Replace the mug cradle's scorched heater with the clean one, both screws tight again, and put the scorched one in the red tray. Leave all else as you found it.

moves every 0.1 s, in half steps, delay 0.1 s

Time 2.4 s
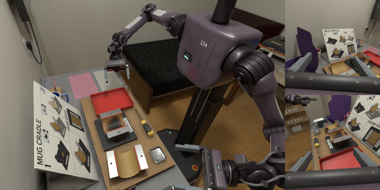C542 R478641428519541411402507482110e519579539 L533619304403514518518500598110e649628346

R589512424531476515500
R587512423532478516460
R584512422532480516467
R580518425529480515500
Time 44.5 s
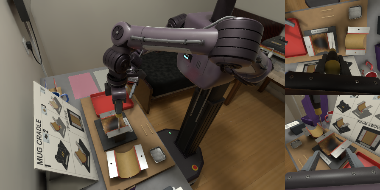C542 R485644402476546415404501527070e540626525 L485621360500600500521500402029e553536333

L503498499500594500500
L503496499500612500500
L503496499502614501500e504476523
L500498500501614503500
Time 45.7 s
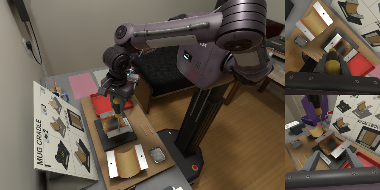C542 R485644402476546415404501527070e540627525 L484621360500600500417500556029e556527340

L504498501500614500500e495508496
L504500499502616501500e496506499
L505500498502616501500e499498504
L504498499500616500500e499498504
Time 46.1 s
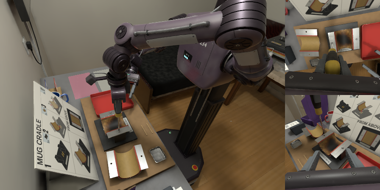C542 R485644402476546415404501527070e540627525 L484621361500600500491500600029e556527340

L504498499500616500500e497500503
L504498499500616500500e498500506
L505500498500616500500e497504501
L505506498500616500500e491516488
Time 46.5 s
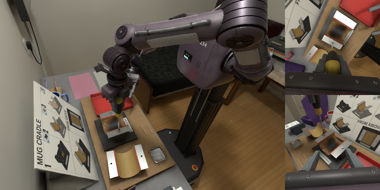C542 R485644402476546415404501527070e540626525 L485621360500600500572500569029e556526341

L503512497500598500500
L503508499500516500500e493516491
L504502499500430500500e490528481
L504502499500390500500
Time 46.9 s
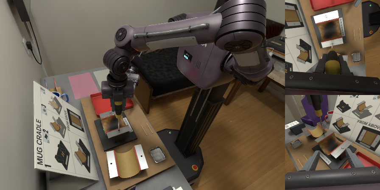C542 R485644402476546415404501527070e540626525 L485623360500600500598500520029e555529339

L503502499502382501500
L503502499500382500500e491522488
L503502499500382500500
L503502499500382500500e491522490
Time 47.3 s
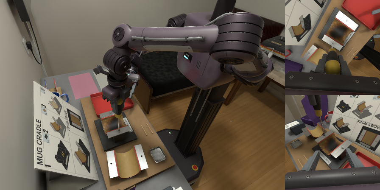C542 R485644402476546415404501527070e540627525 L485623360500600500549500587029e554534335

L503502499500382500500e494510498
L503502499500382500500e496502505
L503502499500382500500e495506502
L503502499500382500500e495504502
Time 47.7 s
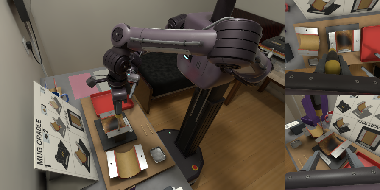C542 R485644402476546415404501527070e540627525 L485623360500600500463500593029e553536333

L503502497500382500500e496498505
L503502497500382500500e495504502
L503502497500382500500e495504502
L503502497500382500500e496500505
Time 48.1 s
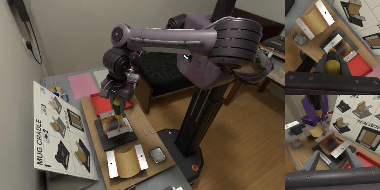C542 R485644402476546415404501527070e540627525 L484623360500600500405500530029e553536333

L503502497500380500500e495504502
L503502499500382500500e495504502
L503502497500382500500e496506501
L505502498500382500500e497504501
